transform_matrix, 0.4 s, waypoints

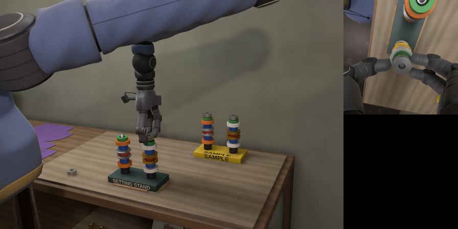R 541 -285 183, -1 1 -100, 99 14 -1, 33, tips 0 -29 158, 15 27 160, -15 26 160. Base. Camera -484 -818 612, 88 38 -29, 38 -92 -5
matrix: -0.142 0.990 -0.010 0.541 0.990 0.142 0.006 -0.285 0.008 -0.009 -1.000 0.183; gripper: 0.033; thumb: 0.000 -0.029 0.158; index: 0.015 0.027 0.160; middle: -0.015 0.026 0.160
base: 0.000 0.000 0.000

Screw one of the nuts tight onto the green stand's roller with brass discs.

matrix: -0.713 0.701 -0.005 0.543 0.701 0.713 0.005 -0.286 0.007 0.000 -1.000 0.184; gripper: 0.035; middle: -0.015 0.028 0.160
